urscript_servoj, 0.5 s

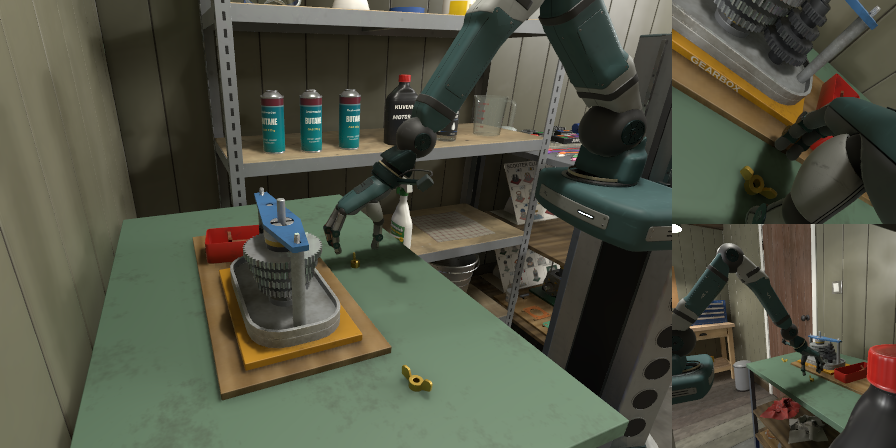R joints -3 30 119 -6 0, 588 44 829, 0 0 -100, 100 6 0, 61, tips 15 9 124, 24 85 126, 6 84 125. Torso joints 566. Camera 716 764 1176, -11 -92 -38, -99 12 1
servoj([-0.0539, 0.5291, 2.0757, -0.1059, -0.0015])
rq_move(93)
set_thumb([0.015, 0.009, 0.124])
set_index([0.024, 0.085, 0.126])
set_middle([0.006, 0.084, 0.125])
set_torso([0.566])

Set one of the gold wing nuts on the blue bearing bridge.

servoj([-0.0536, 0.6101, 2.0687, -0.1802, -0.0016])
rq_move(172)
set_thumb([0.015, 0.026, 0.125])
set_index([0.024, 0.071, 0.126])
set_middle([0.006, 0.070, 0.125])
